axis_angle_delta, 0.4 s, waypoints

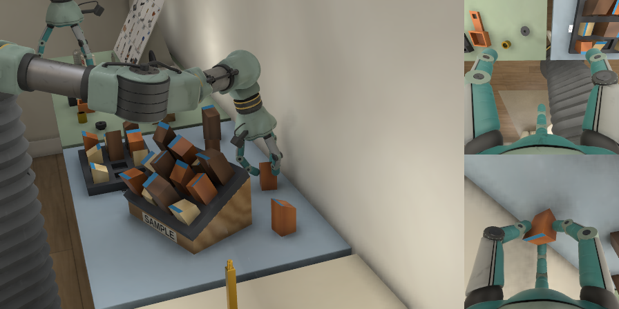R 541 -555 54, 17 -17 -97, 26 96 -12, 40, tips 0 -28 147, 24 14 146, -25 15 147. L 446 34 241, 0 0 -100, 0 -100 0, 142, tips 0 82 147, 71 -41 147, -71 -41 147. Base. Camera -422 -1354 681, 66 62 -43, 67 -74 -5

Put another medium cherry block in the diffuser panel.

right position: -0.1 0.3 1.1; rotation: -0.61 -0.49 0.62 0.2; gripper: 2.3; thumb: 0.0 0.6 -0.3; index: -0.6 -0.4 -0.3; middle: 0.7 -0.5 -0.3
left position: 0.0 0.0 0.0; rotation: -0.60 -0.77 0.21 0.1
base: 0.0 0.0 0.0
